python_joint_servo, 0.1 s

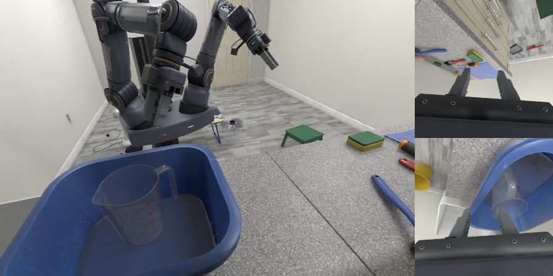R joints -32 40 -20 63 -36 87 96, 566 -200 228, 11 -47 -88, 98 22 0, 46. L joints -61 -13 -44 114 -66 60 72, 442 327 254, 59 32 -74, -55 83 -8, 48. Torso joints 490. Camera 1020 -298 423, -76 41 -51, 51 86 -7
right.servo_j([-0.555, 0.690, -0.346, 1.105, -0.623, 1.518, 1.681])
right.gripper.move(0.046)
left.servo_j([-1.061, -0.222, -0.774, 1.986, -1.151, 1.040, 1.248])
left.gripper.move(0.048)
torso.move(0.490)

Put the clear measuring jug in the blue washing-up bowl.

finish()
